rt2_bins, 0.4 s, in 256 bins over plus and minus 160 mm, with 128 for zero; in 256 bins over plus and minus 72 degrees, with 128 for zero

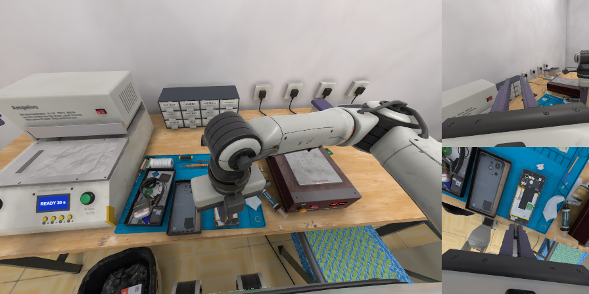R 288 -31 93, -1 1 -100, 20 -98 -1, 9. L 377 345 354, 73 -68 1, -68 -73 0, 24. Base. Head -5 46. Camera 150 -7 486, 69 -6 -72, -9 -100 0

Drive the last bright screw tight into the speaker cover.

0 129 128 128 128 128 219 255 128 128 128 128 128 128 207 128 128 128 128 128
